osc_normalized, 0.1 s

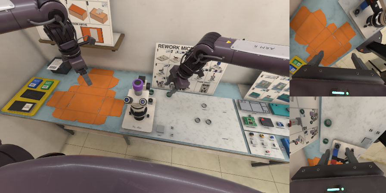R 540 -49 174, 2 34 -94, -93 -34 -14, 51. L 475 353 264, 0 0 -100, -72 -70 0, 92. Base. Camera 127 13 671, 56 9 -82, 16 -99 0

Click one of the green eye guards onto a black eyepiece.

[0.098, -0.037, -0.117, 0.024, 0.058, -0.102, 0.06, 0.000, 0.000, 0.000, 0.000, 0.000, 0.000, -0.68, 0.000, 0.000, 0.000]
